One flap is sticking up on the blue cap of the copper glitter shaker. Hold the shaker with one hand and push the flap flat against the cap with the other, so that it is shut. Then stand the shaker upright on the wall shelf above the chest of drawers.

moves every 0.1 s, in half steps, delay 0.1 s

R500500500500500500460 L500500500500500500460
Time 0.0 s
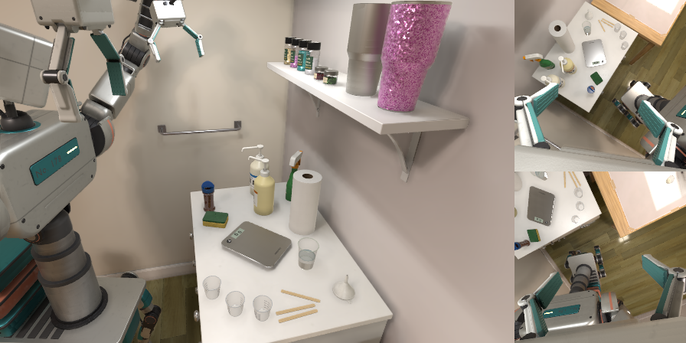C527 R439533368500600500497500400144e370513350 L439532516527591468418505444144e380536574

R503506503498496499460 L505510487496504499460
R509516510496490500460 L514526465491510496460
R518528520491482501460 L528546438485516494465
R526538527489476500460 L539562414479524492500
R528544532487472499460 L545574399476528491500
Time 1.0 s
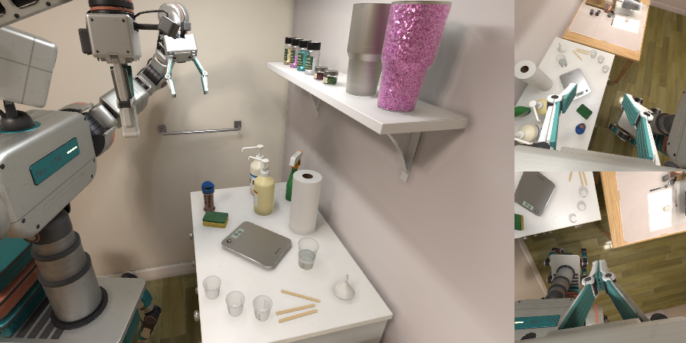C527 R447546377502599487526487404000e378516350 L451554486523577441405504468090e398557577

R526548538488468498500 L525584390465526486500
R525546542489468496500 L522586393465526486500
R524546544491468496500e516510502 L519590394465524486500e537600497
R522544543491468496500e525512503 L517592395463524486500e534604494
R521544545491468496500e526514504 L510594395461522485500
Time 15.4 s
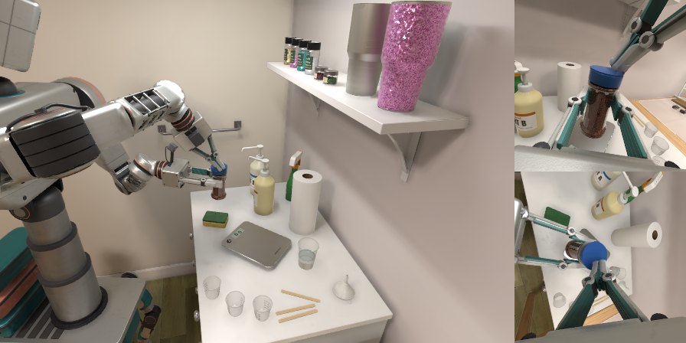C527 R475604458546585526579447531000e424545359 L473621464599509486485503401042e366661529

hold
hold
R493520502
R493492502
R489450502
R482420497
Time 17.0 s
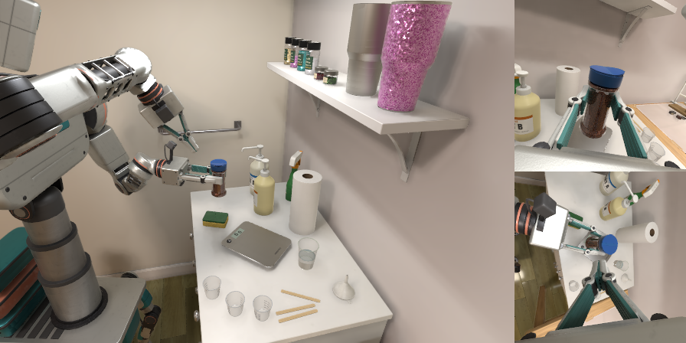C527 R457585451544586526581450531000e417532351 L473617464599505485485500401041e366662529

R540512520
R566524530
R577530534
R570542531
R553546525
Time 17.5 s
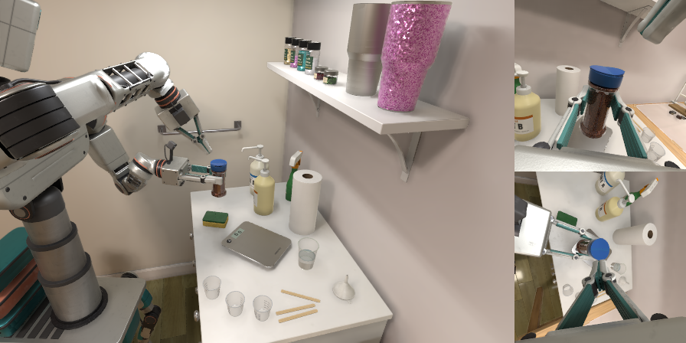C527 R468589456543587525581450531000e419535356 L473617464599505485485500401041e366662529

R533548515
R517544506
R506540502
R502538501
R500542500
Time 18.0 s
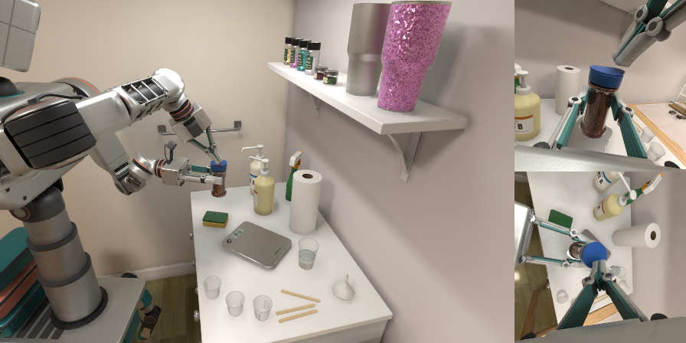C527 R473599459544586525581450531000e423542360 L473617464599505485485500401041e366662529

R500546500
R498554499
R496562500
R496564500
R496564500
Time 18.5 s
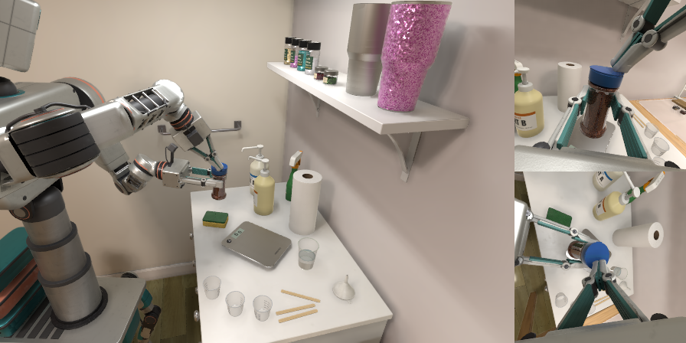C527 R474604459546585526580448531000e424545360 L474621465599509486486503401041e366662529

hold
R494552500
hold
hold
hold
R495524502
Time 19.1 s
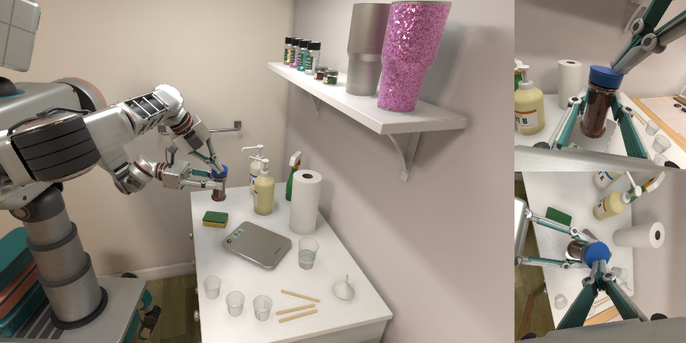C527 R474606458546585527579447530000e424547359 L474622465599510486486504401042e365662530

R496498500
R496460500e492470510
R496428499e484454507 Le500500489
R492406482
R485396462 L502498501
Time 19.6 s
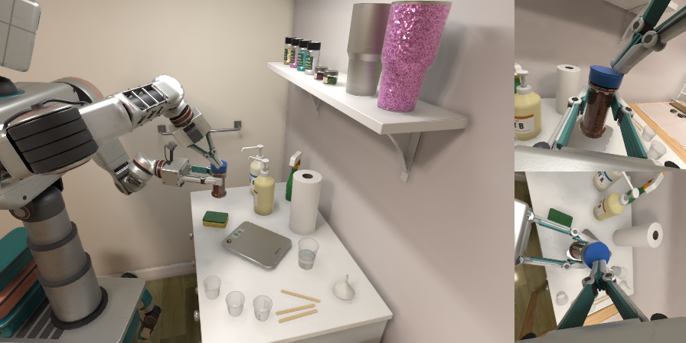C527 R473600458544586526581449531000e423542360 L473617464599505485485500401042e366661529

R473410430 L508480501
R465428407 L519452501
R460440397 L532416501
R458438396 L542394503
R459430401 L547378505
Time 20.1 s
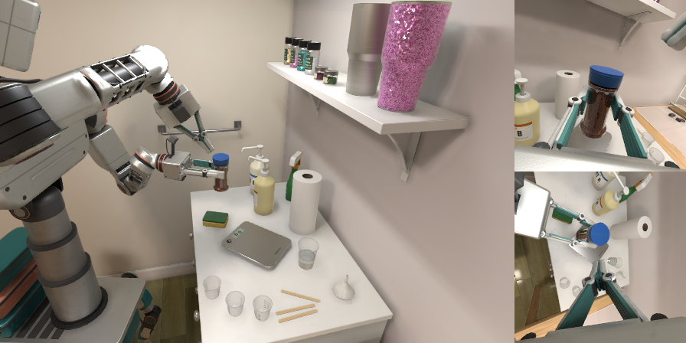C527 R468582444544586526580449531000e416533346 L476610464599505485485500401041e372660526

R459420407 L547374505e601454438
R460412414 L547374505
R463408419 L545374505
R462402425 L545374505501498498500
R465400431 L547374505e592422443
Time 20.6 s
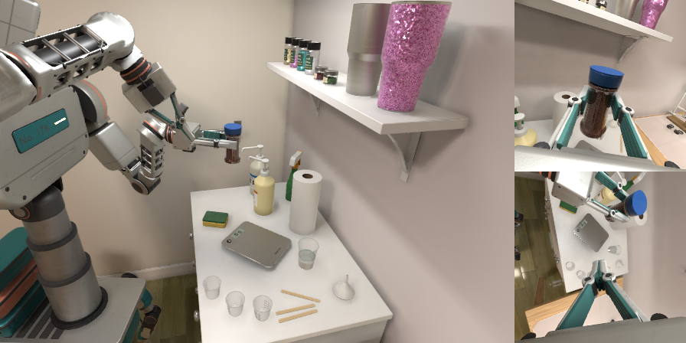C527 R459565424544586526580449531000e405527329 L487584465599506485485500401041e393650513

R467404436 L547374505
R468412443 L547374507
R475430454 L545374506498498499500
R481448467 L547374507
R488470480 L545374505e565392469
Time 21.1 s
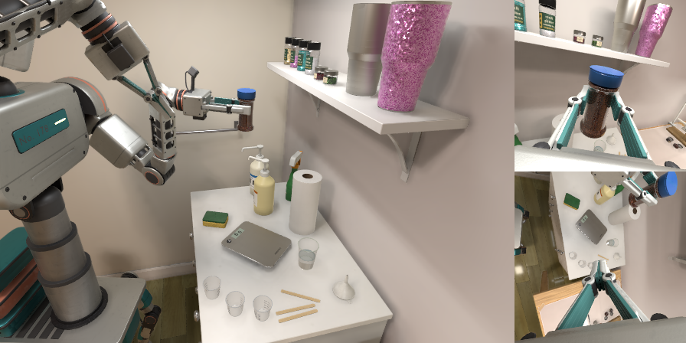C527 R452545411544586526580449531000e394521322 L497557467599505486486500401041e413631502

R495486490 L547376505e558392473
L542392503
L536414505
L522446504
hold
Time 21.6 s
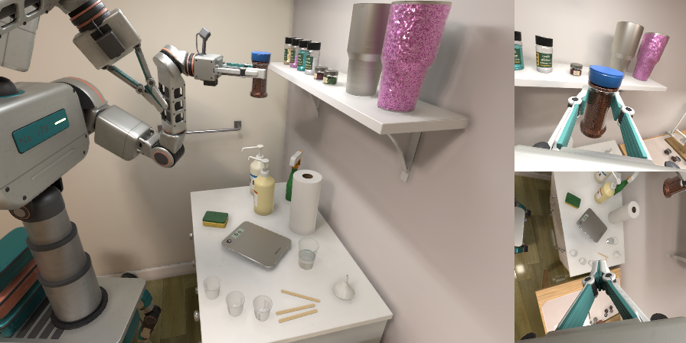C527 R450541408544586526581450531000e392520321 L506532467599506487487500401041e425608496

hold
hold
L500500500
L504496500
L516476502501500498500
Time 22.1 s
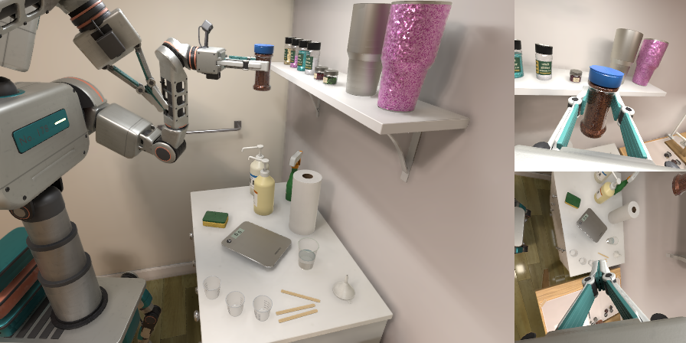C527 R450541409544586526581450531000e392520321 L508529468599505487487500401041e426606497

L535452505
L560430510500500496500
L583418513498500493500
L604422519498500489500e522420536
L618434522499500487500
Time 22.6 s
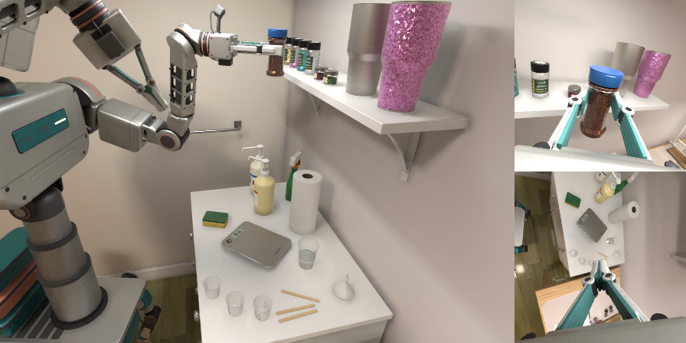C527 R450541408544586526581450531000e392520321 L517519469599503487487500401041e430595500

L628456524498500484500
L632474525499500485500
L627490525499500487500
L619498524
L605502521
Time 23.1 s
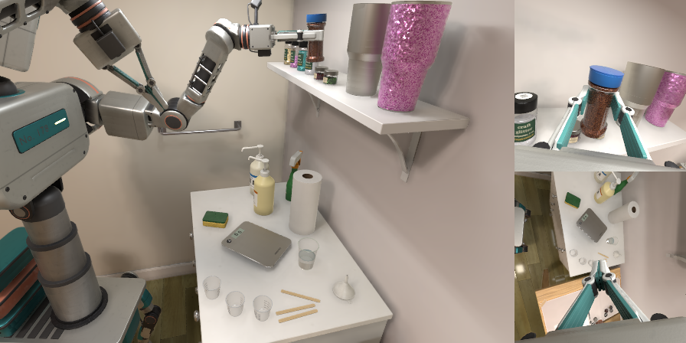C527 R450541409544586526581450531000e392520321 L546509473599494487487500401041e433578508

L594504517
L580508516
L566516512
L546530509502500507500
L528542504501500513500
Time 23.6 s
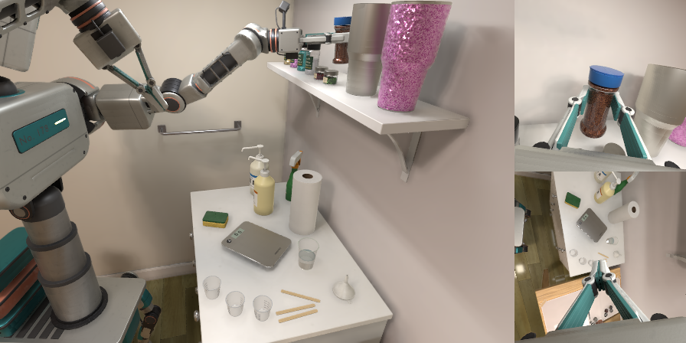C527 R450541409544586525581450531000e392520321 L565511477599492487487500401041e432562507

L515546501502500516500
L506546500502500516500
L502540501502500511500
L500534500501500509500
L499522502
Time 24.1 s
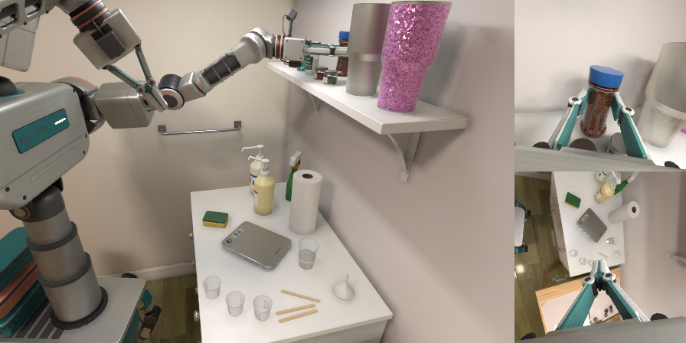C527 R450541409544586526581450531000e392520321 L568520477599503487487500401041e431558505

hold
hold
L500500500
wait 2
L500504500
L498508499
